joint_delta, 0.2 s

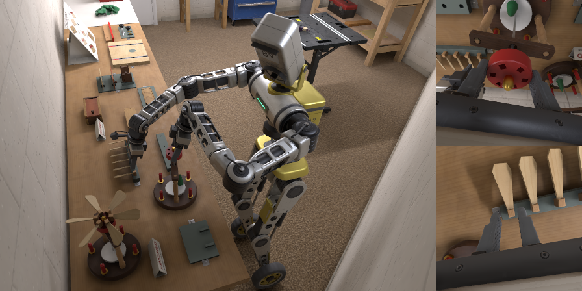R joints 80 10 -85 49 -108 75 39, 627 -90 96, 24 1 -97, 2 -100 0, 26. L joints 85 23 -73 104 71 -97 64, 470 39 240, 33 -7 -94, 20 98 0, 60. Torso joints 473. Base. Camera 636 944 1101, -26 -70 -67, -95 31 5

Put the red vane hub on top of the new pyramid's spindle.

L493502495502492505502490 B500500500
